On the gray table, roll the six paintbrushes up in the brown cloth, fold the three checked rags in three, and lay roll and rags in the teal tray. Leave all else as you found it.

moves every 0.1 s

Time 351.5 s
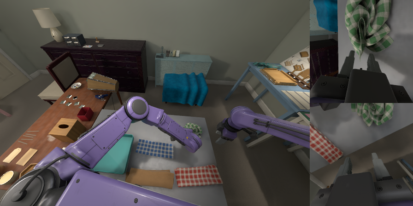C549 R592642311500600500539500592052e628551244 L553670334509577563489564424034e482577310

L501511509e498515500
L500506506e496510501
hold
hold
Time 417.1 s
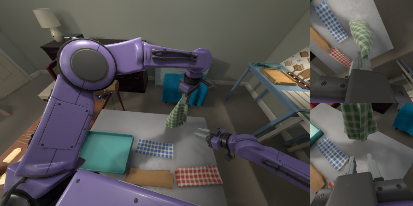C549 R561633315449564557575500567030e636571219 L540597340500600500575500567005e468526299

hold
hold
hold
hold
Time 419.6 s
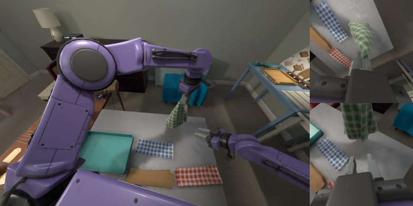C549 R561633315449564557575500567030e636571219 L540598340500600500575500567005e468526299

hold
hold
hold
hold
hold
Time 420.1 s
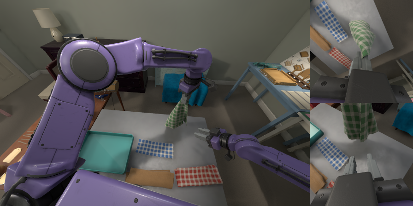C549 R561633315449564557575500567030e636571219 L540598340500600500575500567005e468526299

hold
hold
hold
hold
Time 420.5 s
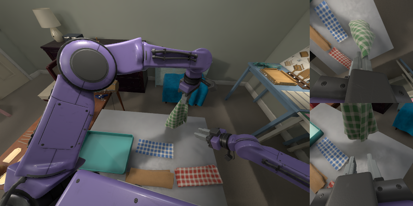C549 R561634315449564557575500567030e636571219 L540598340500600500575500567005e468526299

hold
hold
hold
hold
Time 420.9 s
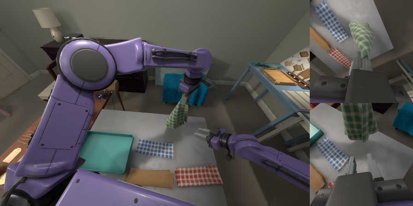C549 R561633315449564557575500567030e636571219 L540598340500600500575500566005e468526299

hold
hold
hold
hold
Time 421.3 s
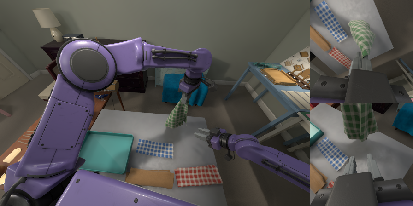C549 R561634315449564557575500567030e636571219 L540597340500600500575500567005e468526299

hold
hold
hold
hold
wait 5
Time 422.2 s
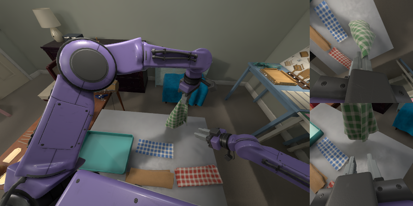C549 R561633315449564557575500567030e636571219 L540597340500600500575500567005e468526299

hold
hold
hold
hold
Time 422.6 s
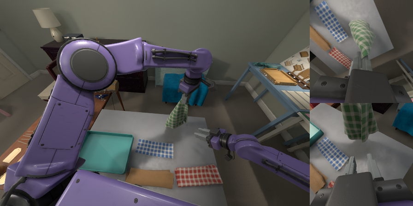C549 R561633315449564557575500567030e636571219 L540598340500600500575500567005e468526299

hold
hold
hold
hold
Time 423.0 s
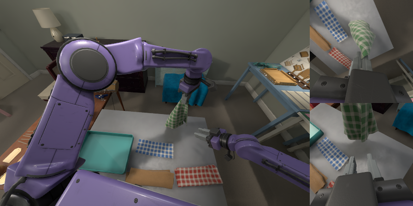C549 R561633315449564557575500567030e636571219 L540597340500600500575500567005e468526299

hold
hold
hold
hold
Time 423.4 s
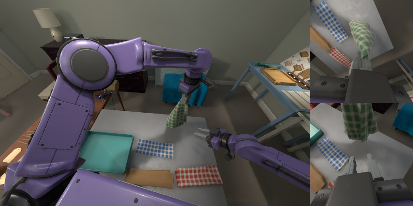C549 R561633315449564557575500567030e636571219 L540597340500600500575500567005e468526299

hold
hold
hold
hold
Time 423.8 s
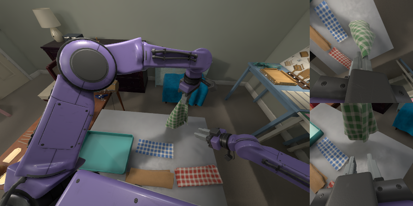C549 R561634315449564557575500567030e636571219 L540597340500600500575500567005e468526299

hold
hold
hold
R498500503501502500500
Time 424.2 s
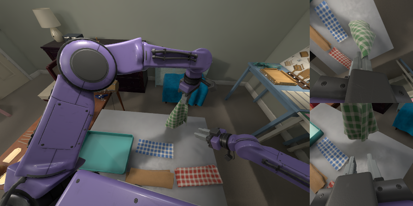C549 R561634315449564557575500567030e636571219 L540597340500600500575500567005e468526299

R497501505501504501500
R494501508503507502500
R492502510504510502503
R489502513505513503500
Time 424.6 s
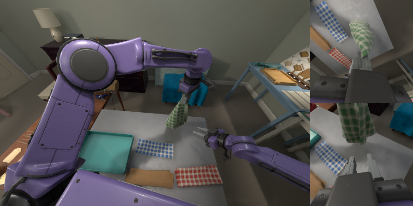C549 R559634318452562562579499561031e636570223 L540597340500600500575500567005e468526299

R488502515506516504500
R487501518507518504500
R487501519508518504500e497522525
R488501518507515504500e495529521
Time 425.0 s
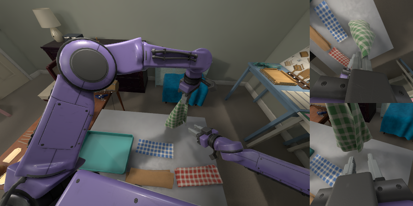C549 R555635323463555575590499545033e635575231 L540597340500600500575500567005e468526299

R489502517506512504500e495538512
R493504516505509503500e492544505
R495507517504507502500e490546502
R496508517503505501500e489543500
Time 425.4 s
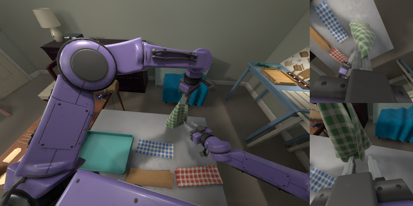C549 R551636329471549582594500533033e632589235 L540597340500600500575500567005e468526299

R497508516502504501500e488537500
R497507513e489530499
R498505509501502500500e491523498
R499504506e493516499
